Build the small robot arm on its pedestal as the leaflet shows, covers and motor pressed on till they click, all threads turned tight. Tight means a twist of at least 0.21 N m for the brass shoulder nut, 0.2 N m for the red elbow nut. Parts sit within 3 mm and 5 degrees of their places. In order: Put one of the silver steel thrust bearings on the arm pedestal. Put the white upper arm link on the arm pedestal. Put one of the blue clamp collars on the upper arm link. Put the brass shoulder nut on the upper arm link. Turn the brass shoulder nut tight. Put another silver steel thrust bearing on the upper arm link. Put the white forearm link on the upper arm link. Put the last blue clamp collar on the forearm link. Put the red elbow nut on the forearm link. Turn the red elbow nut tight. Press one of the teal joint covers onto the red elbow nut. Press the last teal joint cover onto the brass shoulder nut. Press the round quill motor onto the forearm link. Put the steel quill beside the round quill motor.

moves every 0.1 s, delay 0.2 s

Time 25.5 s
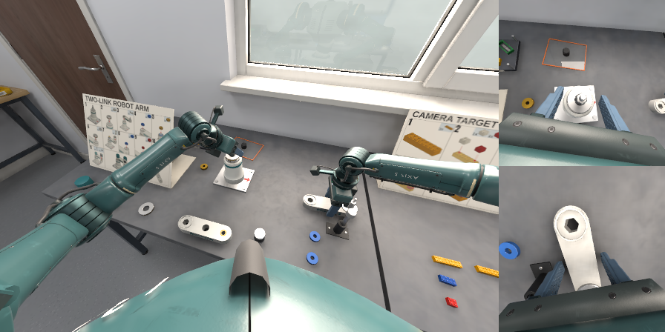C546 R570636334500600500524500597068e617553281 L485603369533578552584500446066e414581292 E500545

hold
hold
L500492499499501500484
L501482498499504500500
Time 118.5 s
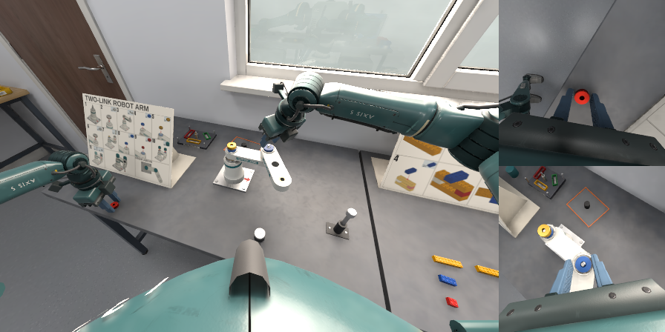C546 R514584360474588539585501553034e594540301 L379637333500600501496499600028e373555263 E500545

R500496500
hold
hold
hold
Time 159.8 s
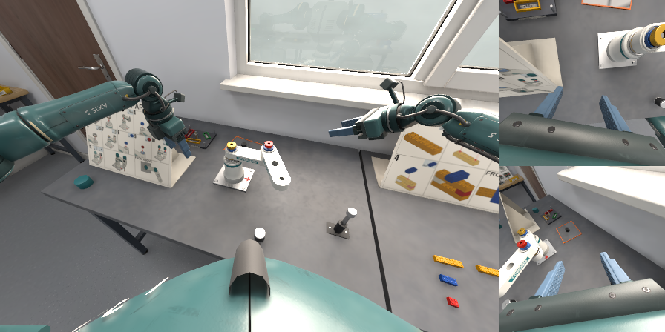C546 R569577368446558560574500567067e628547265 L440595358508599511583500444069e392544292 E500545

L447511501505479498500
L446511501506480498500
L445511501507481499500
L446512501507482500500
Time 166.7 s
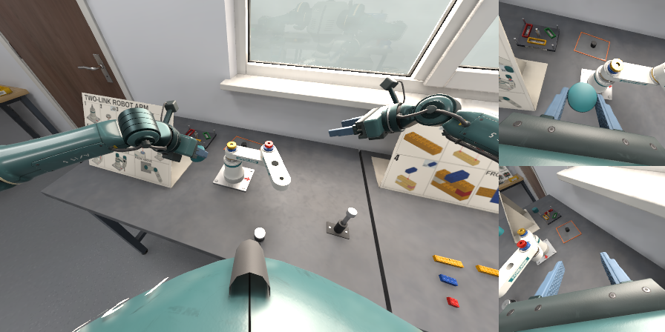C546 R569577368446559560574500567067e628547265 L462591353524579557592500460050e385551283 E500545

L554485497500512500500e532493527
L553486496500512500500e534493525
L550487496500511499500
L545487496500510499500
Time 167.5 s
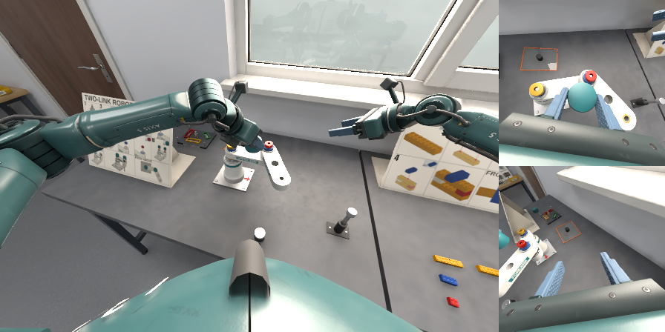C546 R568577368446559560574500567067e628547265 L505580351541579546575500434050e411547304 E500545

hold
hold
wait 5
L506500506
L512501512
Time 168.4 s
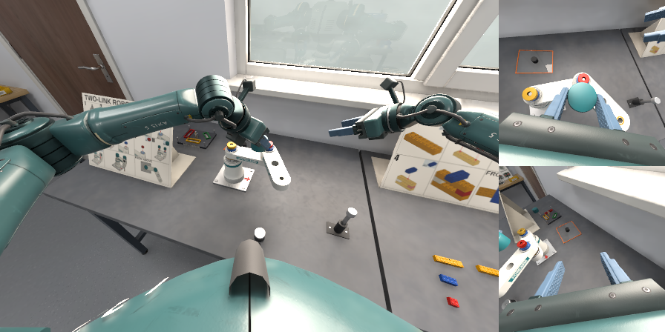C546 R569577368446559560574500567067e628547265 L507579350542579545573500432050e413547305 E500545

L515502515501500500500
L515503516501499500500
L512503513
L509503509
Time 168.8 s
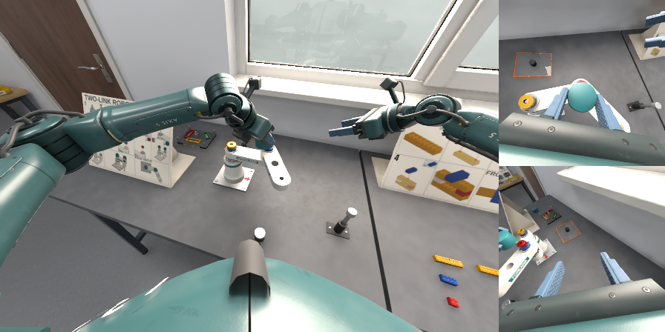C546 R568577368446559560574500567067e628547265 L511579355542579545573500432050e418547306 E500545

L505506504
L502509501
L500511501
L500511501
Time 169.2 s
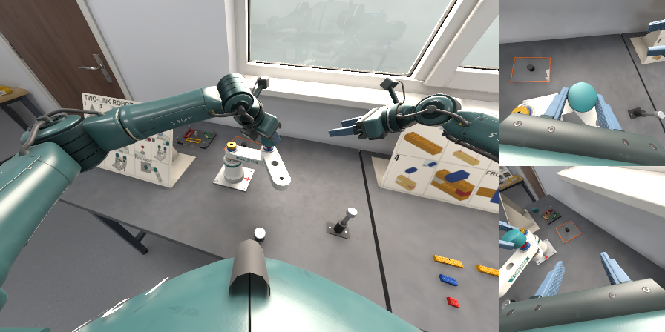C546 R568577368446559560574500567067e628547265 L515581359541579546574500433050e423547308 E500545

L500509500
L500507500
L500506500
L500506500
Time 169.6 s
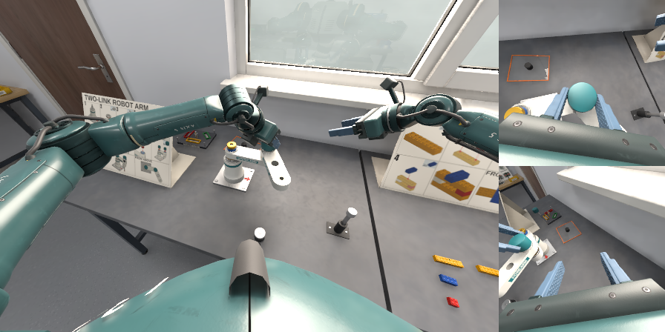C546 R569577368446559560574500567067e628547265 L516586359541579546574500433050e423550308 E500545

L500508500
L500510500
L500513500500500501500
L500515500
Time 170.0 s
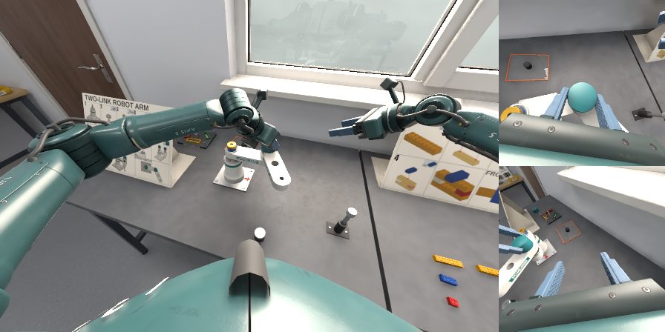C546 R569577368446558560574500567067e628547265 L516588359542578546574500433050e423551308 E500545

L499515500
hold
L500509500
L500503500
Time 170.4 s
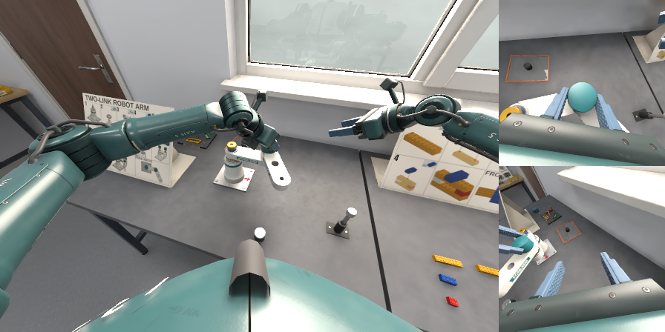C546 R569577368446558560574500567067e628547265 L516588359542577547574501433050e423552308 E500545

L500500500
L500498500
hold
L500498500
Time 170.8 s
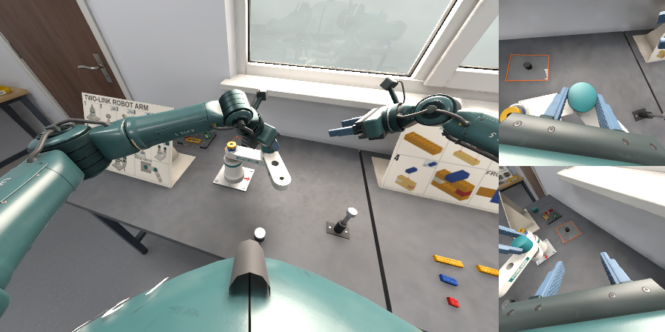C546 R569577368446559560574500567067e628547265 L516588359542578546574500433050e423551307 E500545

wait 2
R500492500 L500498500500500501517
R500483500
R500475500
R500471500 L500500500
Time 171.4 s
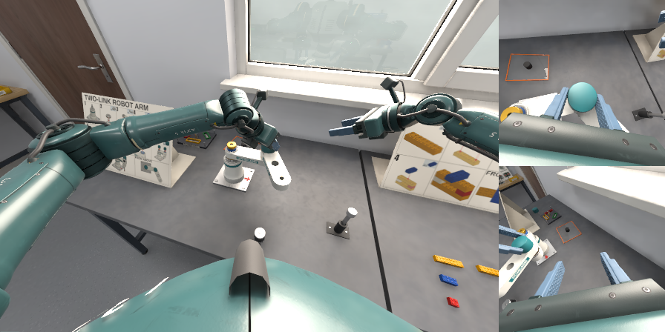C546 R569575368446559560574500567067e628546265 L516587359542578546574500433053e423551307 E500545

R500475500 L500494500
R500481500 L500486499
R500490500 L500476499
L500467500
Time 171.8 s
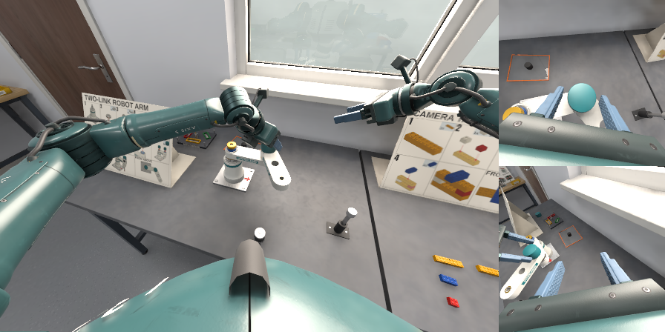C546 R569564368446558560574500567067e628544266 L516586359541579546574501433067e423550308 E500545

L500460500
L500458500e502474502
L500461499
L500466500
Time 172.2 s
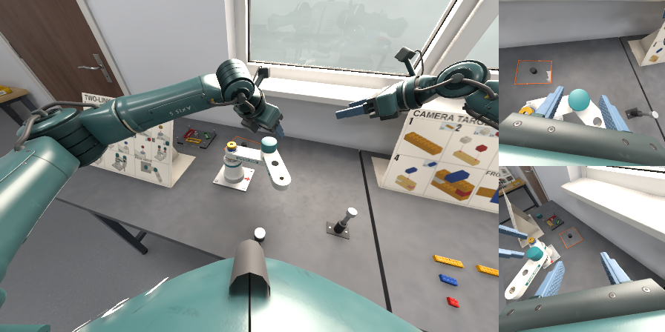C546 R569562368446558560574500567067e628543266 L516572359541579546574501433067e424543308 E500545

L500474500
L500483500
L500492500
L500498500
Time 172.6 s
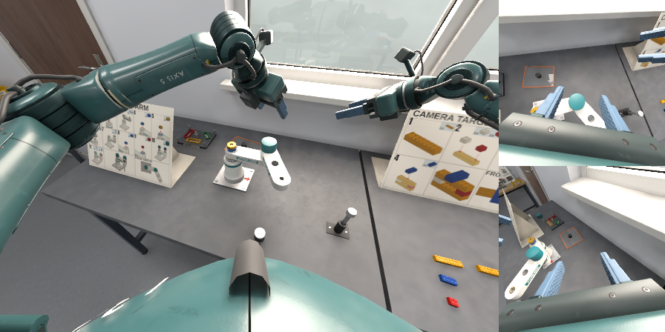C546 R569562368446558560574500567067e628543266 L516558359541579546574501433067e425534309 E500545

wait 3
B500501499
B499503498
B499505497
B498506496
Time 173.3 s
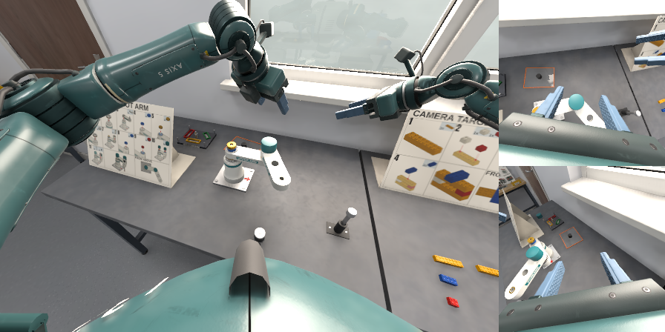C546 R569562368446558560574500567067e627543266 L516556359541579546574501433067e425533309 E500545

B498507495
B498509494
B497511493
B497512493
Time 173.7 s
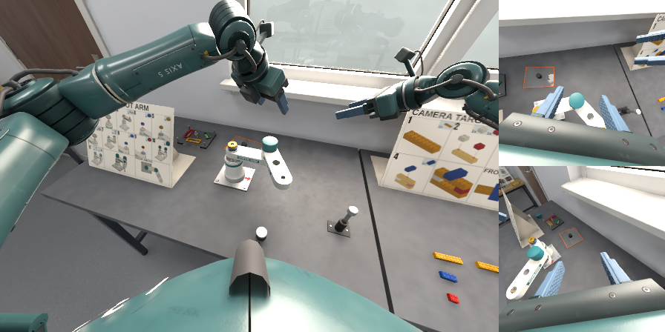C546 R569562368446558560574500567067e628543266 L516556359541579546574501433067e426533309 E500545

B496513492
B496515490
B496516489
B496518489
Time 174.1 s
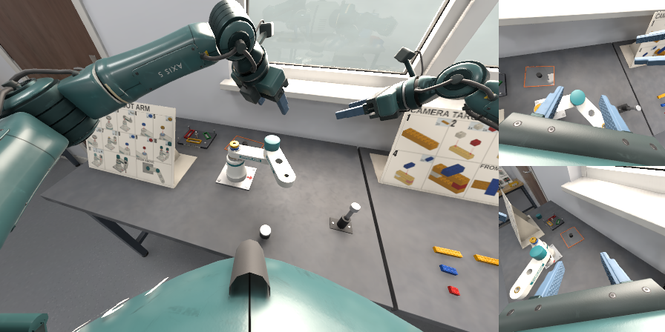C546 R569562368446558560574500567067e628543266 L516556359541579546574501433067e426533309 E500545

B495519488
B494520487
B494521486
B494523485
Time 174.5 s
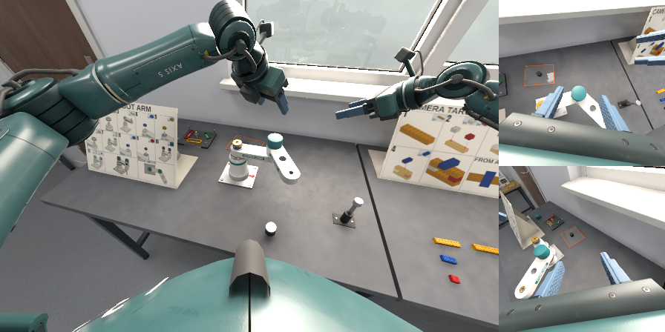C546 R569562368446558560574500567067e628543266 L516556359541579546574501433067e426533309 E500545

B494524484
B494525484
B494527483
B493528482
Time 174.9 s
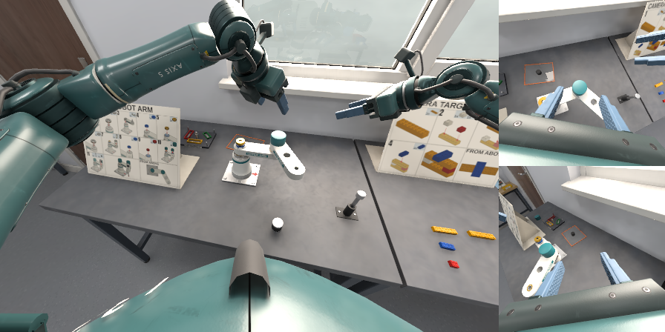C546 R569562368446558560574500567067e628543266 L516556359541579546574501433067e426533309 E500545

B492529481
B492529481
B492531480
B492532479
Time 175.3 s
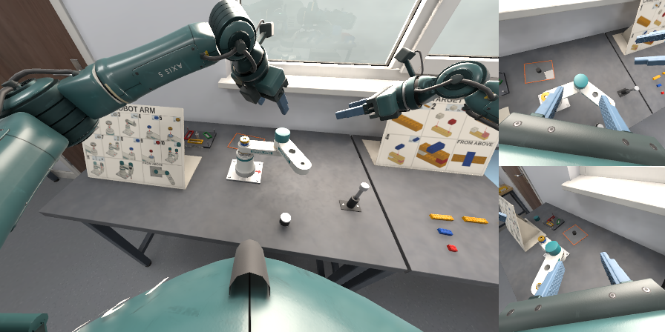C546 R569562368446558560574500567067e628543266 L516556359541579546574501433067e426533309 E500545

B492533479
B492534478
B492535478
B491535477
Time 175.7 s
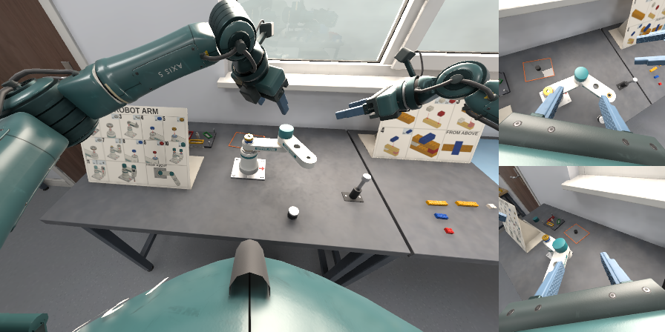C546 R569562368446558560574500567067e628543266 L516556359541579546574501433067e426533309 E500545

B491536477
B491537476
B491538476
B490538475
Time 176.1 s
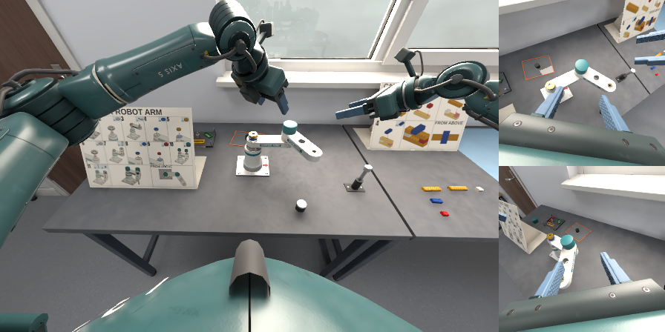C546 R569562368446558560574500567067e628543266 L516556359541579546574501433067e426533309 E500545

B490539475
B490539474
B490540474
B490540474
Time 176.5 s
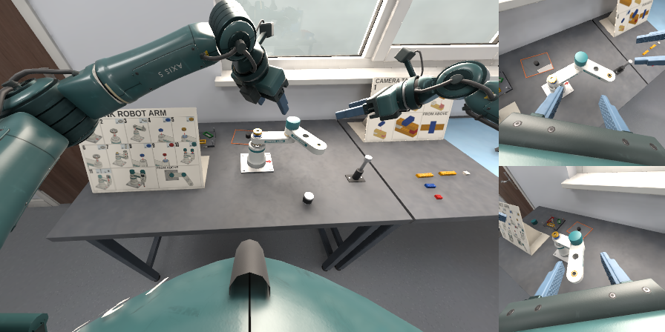C546 R569562368446558560574500567067e626543264 L516556359541579546574501433067e424533309 E500545

B490541474
B490541473
B490541474
B490541473
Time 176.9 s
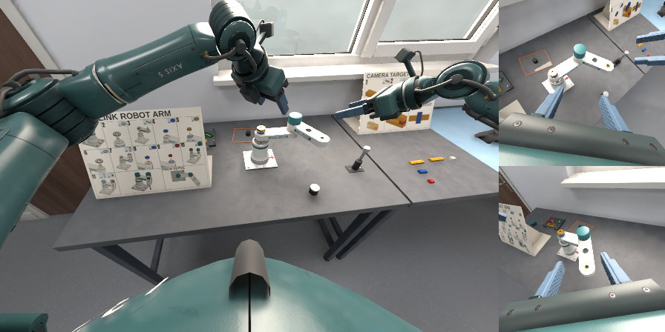C546 R569562368446558560574500567067e628543266 L516556359541579546574501433067e426533309 E500545

B490541473
B490542473
B490541474
B490541473
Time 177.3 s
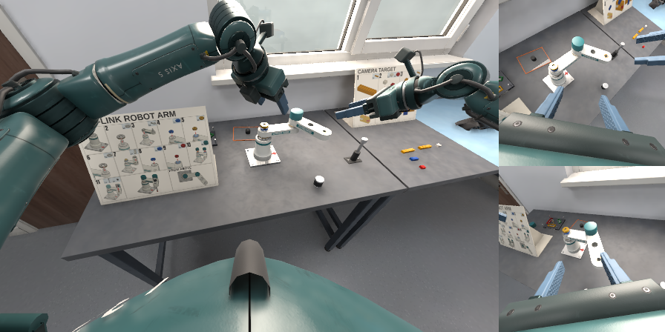C546 R569562368446558560574500567067e628543266 L516556359541579546574501433067e426533309 E500545

B490541473
B490542473
B490542474
B490541474
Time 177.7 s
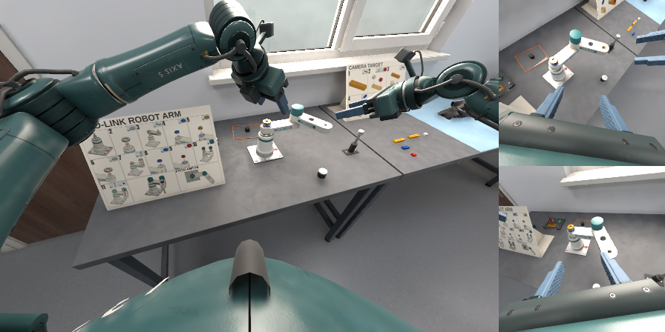C546 R569562368446558560574500567067e628543266 L516556359541579546574501433067e426533309 E500545

B490540474
B490539474
B490539475
B490539475
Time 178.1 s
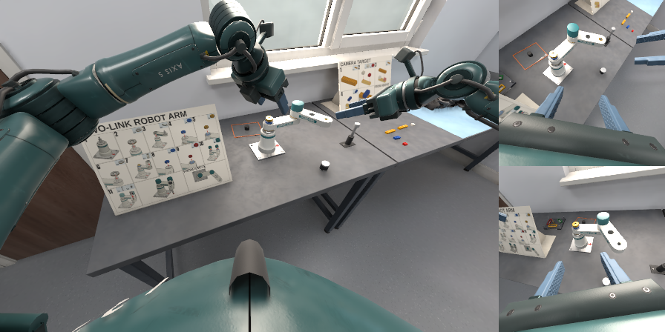C546 R569562368446558560574500567067e628543266 L516556359541579546574501433067e426533309 E500545

B490539475
B491538475
B491537476
B491536476
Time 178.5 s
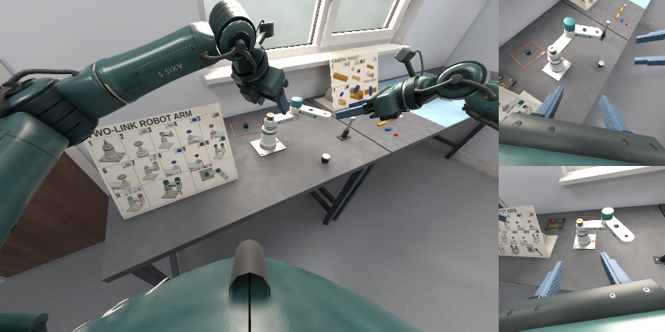C546 R569562368446558560574500567067e628543266 L516556359541579546574501433067e426533309 E500545

B491536477
B491535477
B491534478
B492534478
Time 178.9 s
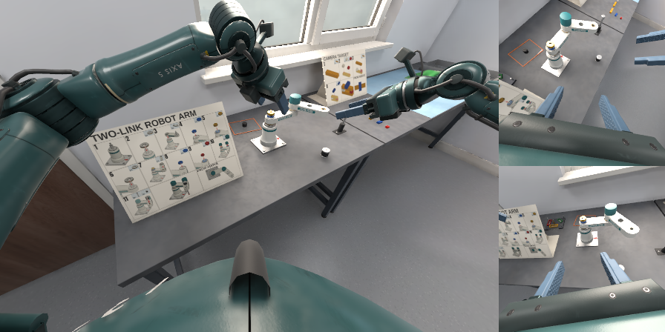C546 R569562368446558560574500567067e628543266 L516556359541579546574501433067e426533309 E500545

B492532479
B492531480
B492530481
B493530481
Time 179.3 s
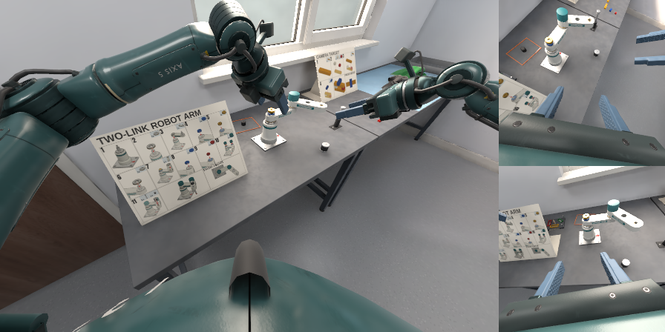C546 R569562368446558560574500567067e627543264 L516556359541579546574501433067e425533309 E500545

B493529481
B493527482
B493525484
B494525484
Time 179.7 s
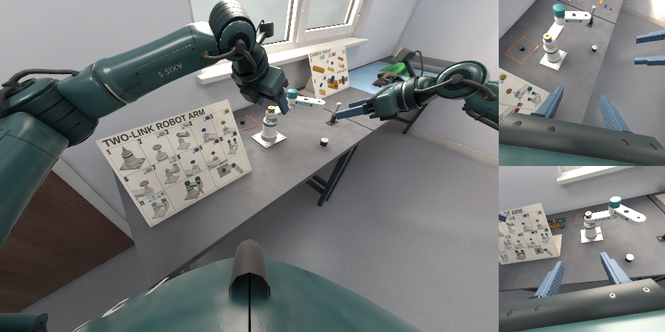C546 R569562368446558560574500567067e628543266 L516556359541579546574501433067e426533309 E500545

B494524485
B494523485
B494521486
B495519487
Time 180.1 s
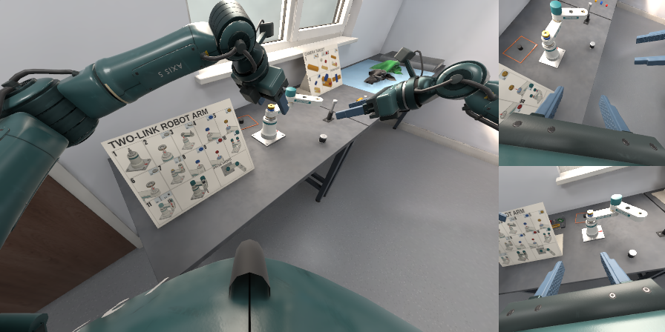C546 R569562368446558560574500567067e628543266 L516556359541579546574501433067e426533309 E500545

B495518489
B496517489
B496515490
B496514491
